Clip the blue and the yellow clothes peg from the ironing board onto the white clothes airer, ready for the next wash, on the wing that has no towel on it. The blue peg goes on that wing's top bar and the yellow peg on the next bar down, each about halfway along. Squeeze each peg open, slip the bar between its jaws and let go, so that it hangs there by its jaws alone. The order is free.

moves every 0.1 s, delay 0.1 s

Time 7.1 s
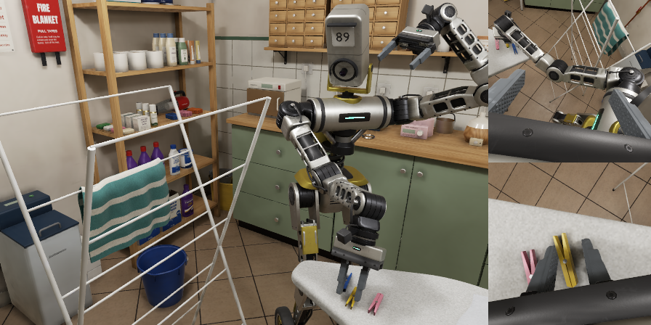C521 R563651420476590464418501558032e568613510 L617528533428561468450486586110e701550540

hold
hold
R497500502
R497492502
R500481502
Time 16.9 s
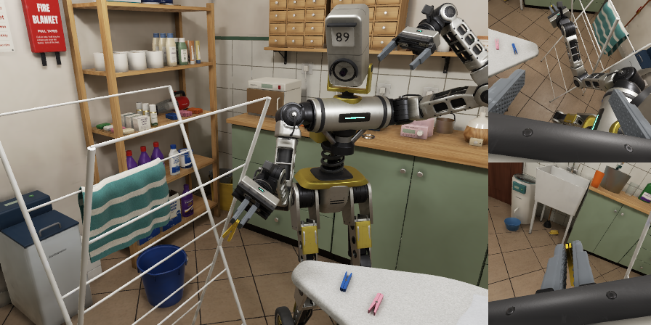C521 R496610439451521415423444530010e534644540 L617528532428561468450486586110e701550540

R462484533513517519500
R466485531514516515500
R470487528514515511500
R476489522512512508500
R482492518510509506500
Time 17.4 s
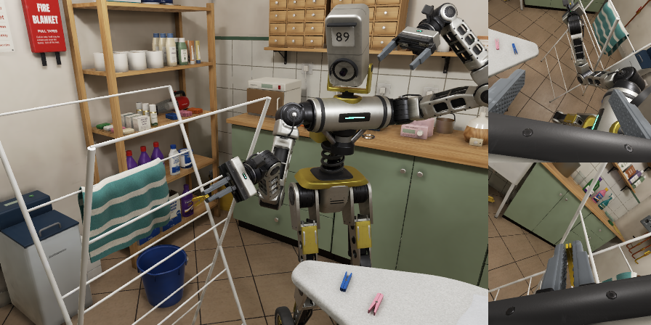C521 R476601456423518439457415530010e526643540 L617528532428561468450486586110e701550540

R488494513507506504500
R493497507504504502500
R496498503
hold
R500500500
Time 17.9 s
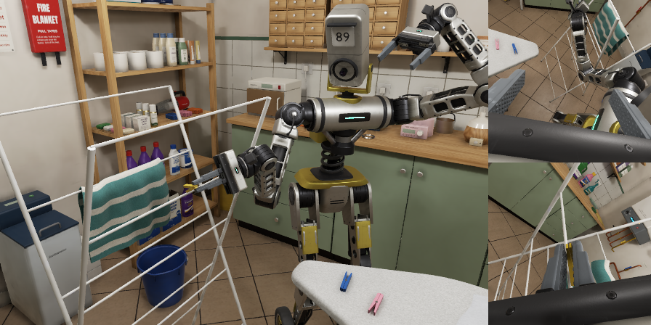C521 R470598462416518449466409524010e523641538 L617528532428561468450486586110e701550540

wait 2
R500504500
R500507500
R500509500501500501500
R500509499
R500508499
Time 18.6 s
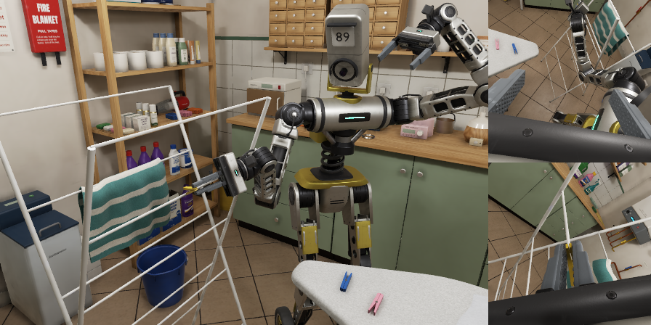C521 R470601462416518449466409524010e523642540 L617528532428561468450486586110e701550540

R500506501501500500500
R497505502
R495504503
R494503504
R494503505
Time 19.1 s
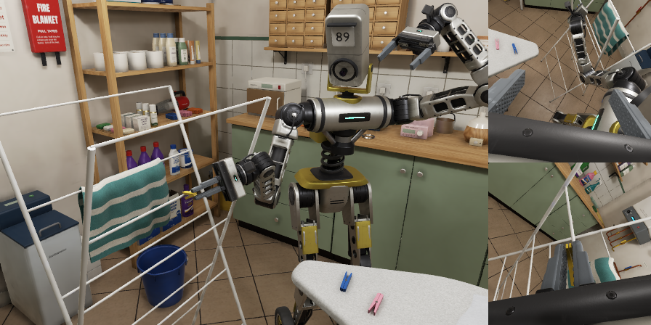C521 R469604462416519450466409523010e523643543 L617528532428561468450486586110e701550540

R495503504
R496502502
R498501501
hold
hold
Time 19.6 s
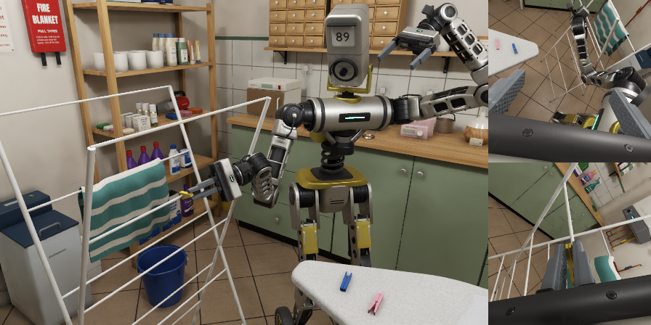C521 R467605464416518450466409523010e522644545 L617528532428561468450486586110e701550540

R500500500500500500522
hold
hold
hold
hold
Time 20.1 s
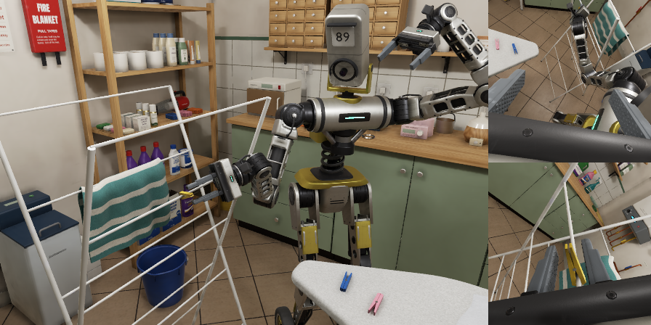C521 R467605464416518450466409523032e522644545 L617528532428561468450486586110e701550540

hold
R505498500
R511495499499500500500
R520492497500500501500
R530490496502501504500
R539492494507502511500
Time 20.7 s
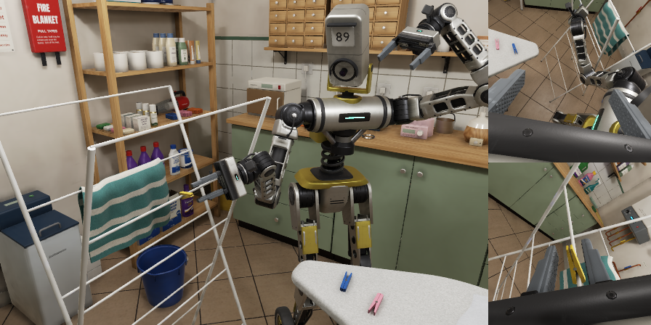C521 R472603463416518449467409523032e524644543 L617528532428561468450486586110e701550540

R544496491512503518500
R544501489516504521500
R542505489519505522500
R539508488522505521500
R537510487524504519500
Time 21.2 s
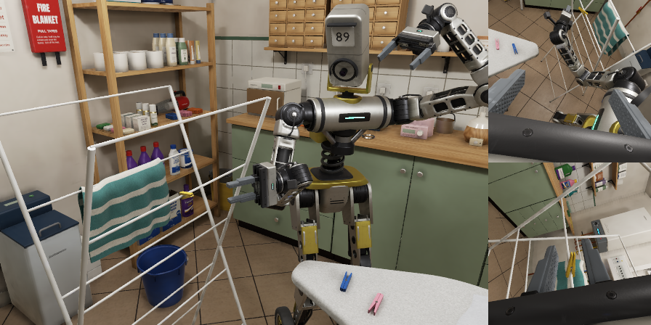C521 R495602459410501457499400500032e531644539 L617528532428561468450486586110e701550540

R536512485525504517500
R535513484526503515500
R534514484528502511500
R533516483530501508500
R532516483530499506500
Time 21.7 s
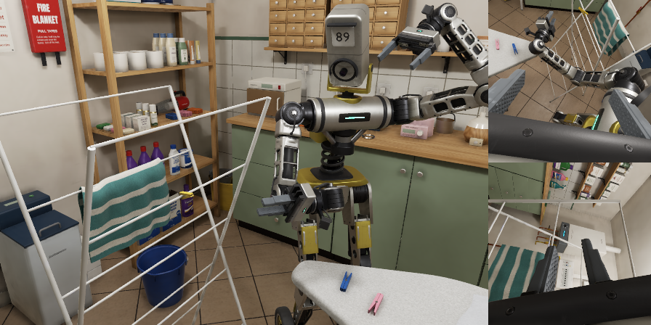C521 R515609451408493461527416453032e539641533 L617528532428561468450486586110e701550540

R531517482530498504500
R529518483531496501500
R528518483531494498500
R527518484529492495500e517489488
R526518485528490494500e516489489
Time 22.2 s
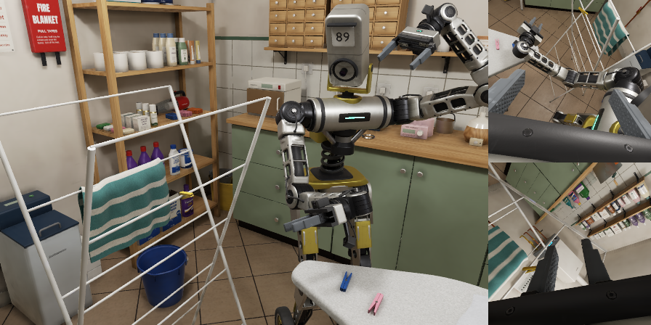C521 R531618441410511457535458416032e552637526 L617528532428561468450486586110e701550540

R526518486528487492500
R526519487527486490500
R526518489525485489500
R525518491523484487500
R525517494522484485500
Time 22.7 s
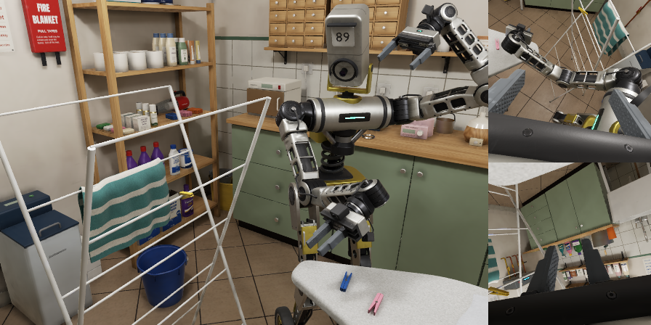C521 R546629434426549453552496415032e560630521 L617528532428561468450486586110e701550540

R525516497521483484500
R525514501520483483500
R524512505520484483500
R522511509519486483500
R519509511518487483500
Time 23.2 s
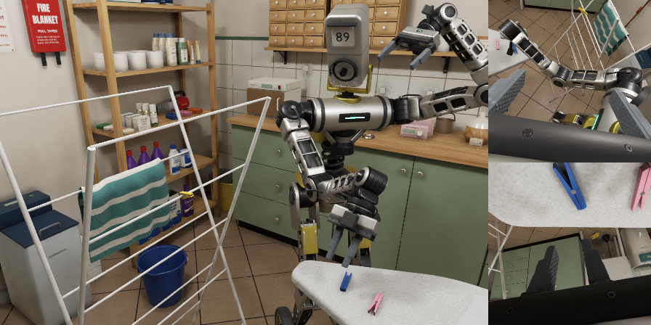C521 R560637433461584462577507436032e565624516 L617528532428561468450486586110e701550540

R516505511515489485500
R512503509512492488500
R508502507508495492500
R505500504504497496500
R503500502502498498500
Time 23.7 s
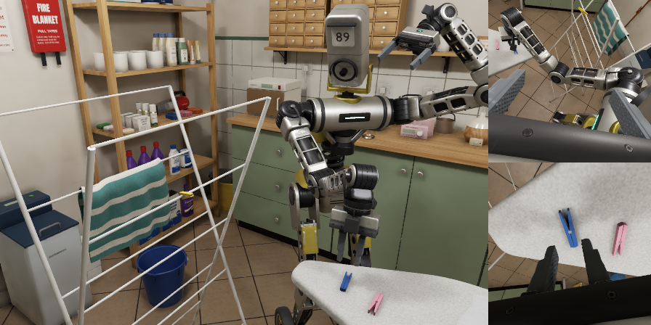C521 R567640438489598481588500453032e566619513 L617528532428561468450486586110e701550540

hold
hold
R500505502
R501511505
R504519507501501501500
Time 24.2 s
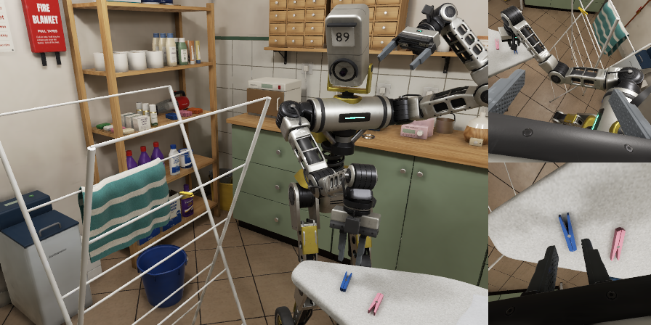C521 R568641439491598482589500454032e566619513 L617528532428561468450486586110e701550540

R505523508
R503523506
R501519503
R500513500
R500508500
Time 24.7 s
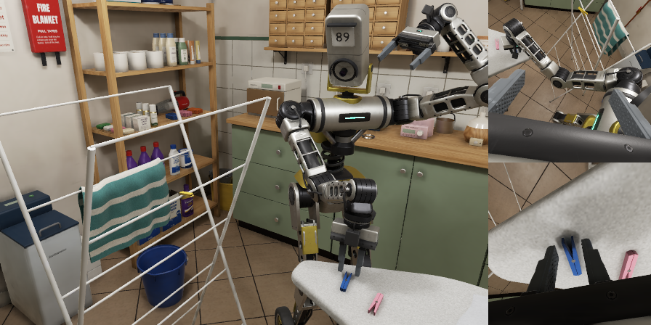C521 R570652442490598483589501454032e567625518 L617528532428561468450486586110e701550540

hold
R500501500
hold
hold
R500500500500500500468
hold
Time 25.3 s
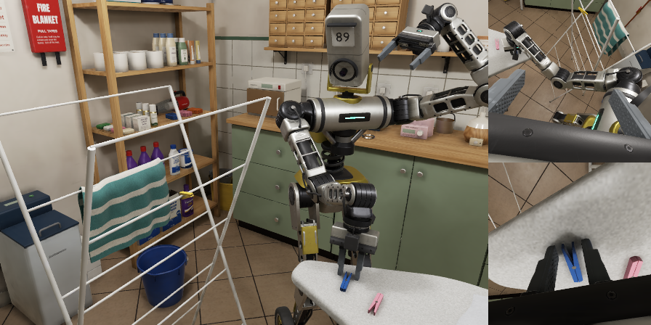C521 R570654442490598483589501454032e566625518 L617528532428561468450486586110e701550540

hold
hold
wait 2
R500495499498500499500
R500489497495500499500e504501502
R496481492490501501500e503502504
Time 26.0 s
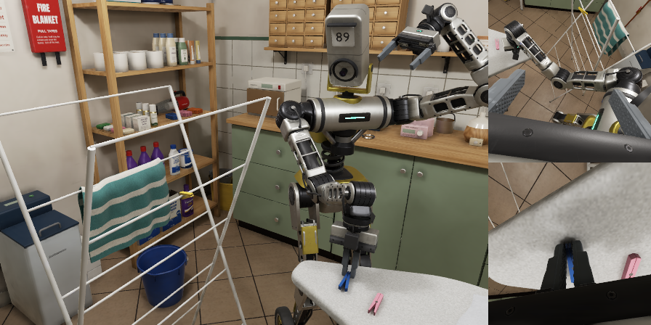C521 R570652442491598481589499454010e566626519 L617528532428561468450486586110e701550540

R489473486484503502500e499505504
R480466482480508502500e496506504
R474462483478514500500
R471459486479518498500
R469458490480521496500
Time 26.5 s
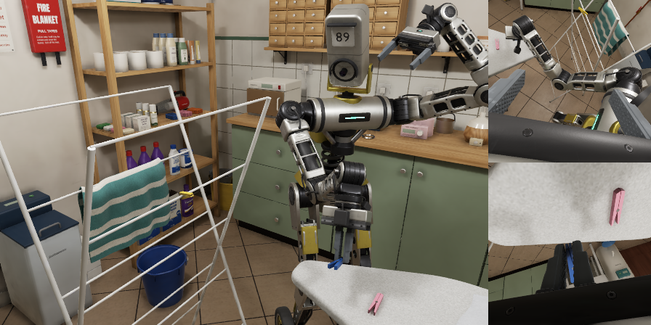C521 R561635434484586452580483443010e566628520 L617528532428561468450486586110e701550540

R469458494481522494500
R469458497482522493500
R469458499483522493500e502493494
R468458500483522493500e503491493
R469458502482522492500e501491493
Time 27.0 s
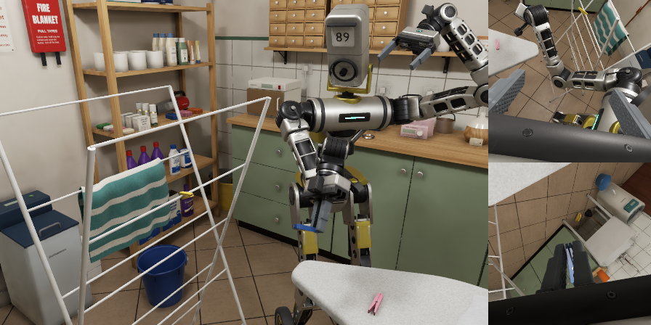C521 R543612432469569434548451427010e565626518 L617528532428561468450486586110e701550540

R468458504482521492500e499491492
R467458505482521492500e499489490
R468458506482521493500
R468458508482520493500
R468458509482520492500
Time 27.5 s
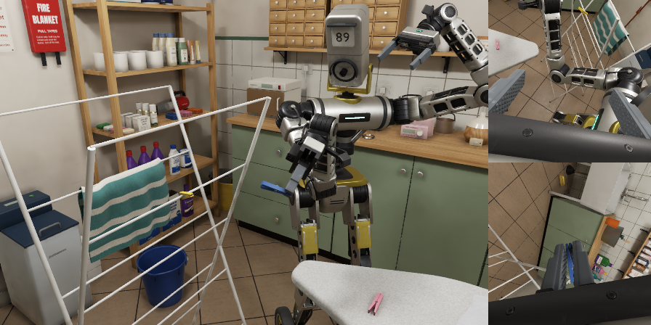C521 R526588435451551429510423437010e564620513 L617528532428561468450486586110e701550540

R467458510481519492500
R468459511480519492500
R468459512480519493500
R468458513480518493500
R468459514480517493500
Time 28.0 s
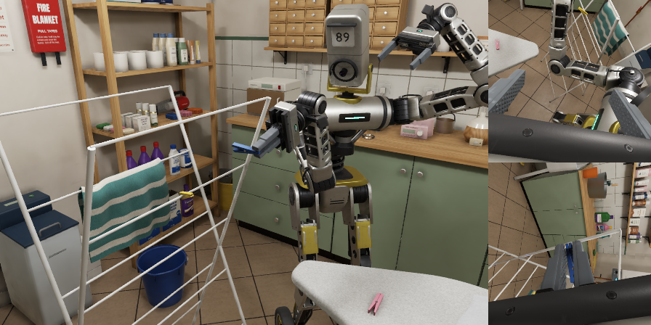C521 R507565441432534435479406472010e561611507 L617528532428561468450486586110e701550540

R469460515480516494500
R471463514482514495500
R475468513484512495500
R480474511486510496500
R484480508489508498500
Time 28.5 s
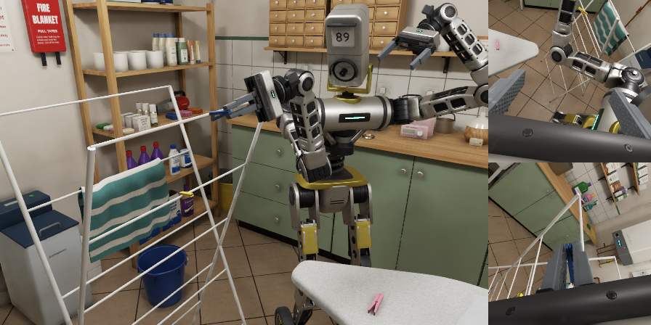C521 R492545448419522446466407513010e556600501 L617528532428561468450486586110e701550540

R489487506493505499500
R494492503496503499500
hold
R500499501
hold
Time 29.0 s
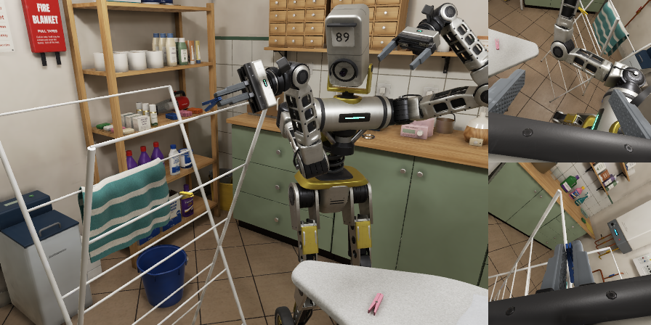C521 R488540450416519450465409524010e553596499 L617528532428561468450486586110e701550540

hold
R500504500
R499507500
R500509499501500501500
R500510499
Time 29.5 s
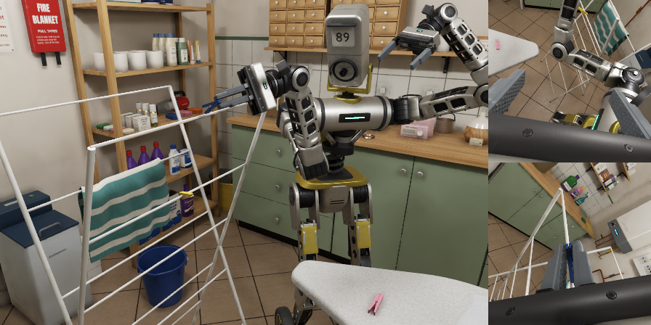C521 R488542451416519450466409524010e554597500 L617528532428561468450486586110e701550540

R500509500
R499507501500500501500
R497505502
R495504504
R494503505
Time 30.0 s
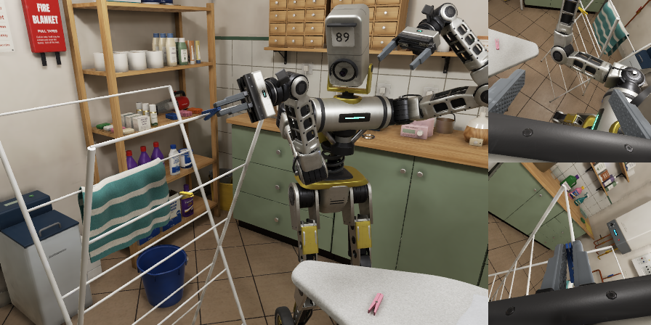C521 R487546451415518450467408523010e553602501 L617528532428561468450486586110e701550540

R494503504
R495503503
R496502502
hold
hold
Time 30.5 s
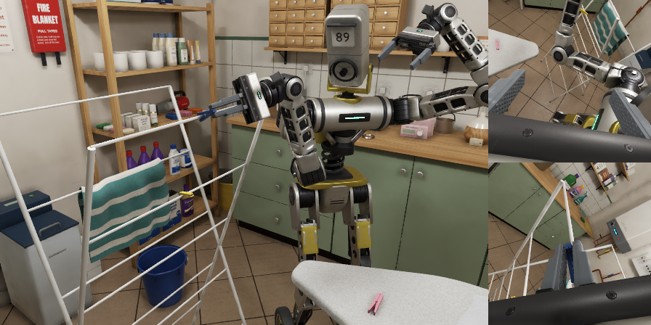C521 R484547453415518450467408523010e552603501 L617528532428561468450486586110e701550540

R500501500
hold
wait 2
R500500500500500499522
hold
hold
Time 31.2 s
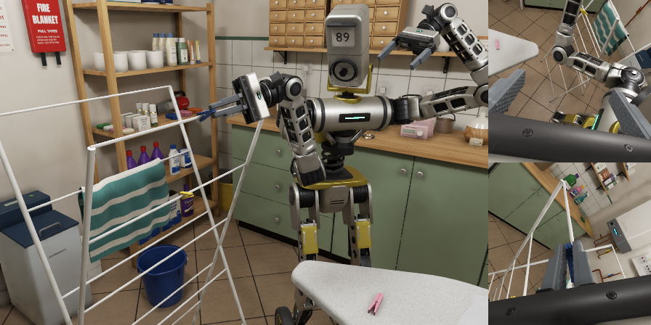C521 R484547453415518450467409523024e552603501 L617528532428561468450486586110e701550540

hold
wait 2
R505498500500500501500
R511496499
R520493498
R528489497
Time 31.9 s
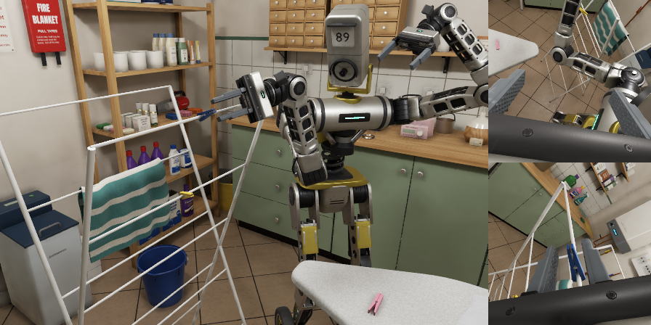C521 R487546453415517450467408523032e553603502 L617528532428561468450486586110e701550540

R535486496500499501500
R537486495500498501500
R534488495500498500500
R529489497500498500500
R520492498
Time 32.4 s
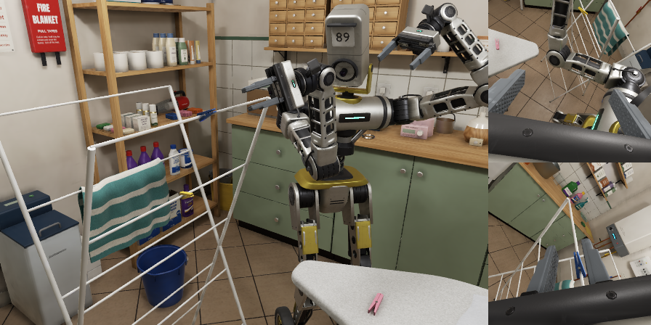C521 R506539450416517448468408522032e562598502 L617528532428561468450486586110e701550540

R512496498500499500500
R505498499
hold
hold
hold
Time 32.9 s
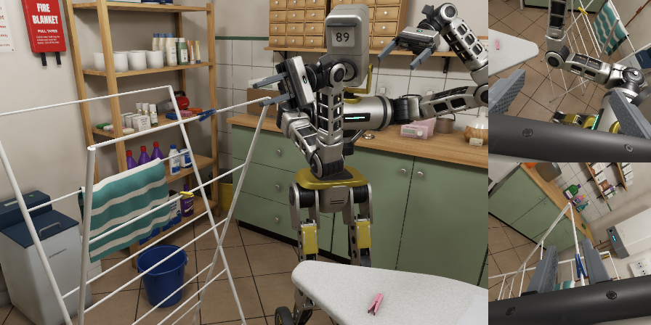C521 R511537450417517447468408522032e565596502 L617528532428561468450486586110e701550540

hold
hold
hold
hold
hold
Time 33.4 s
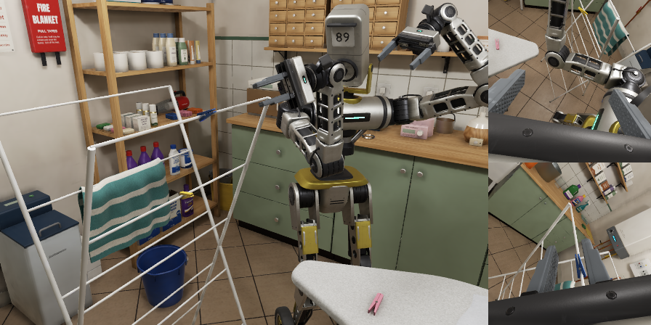C521 R511537450417517447468408522032e565596502 L617528532428561468450486586110e701550540

done
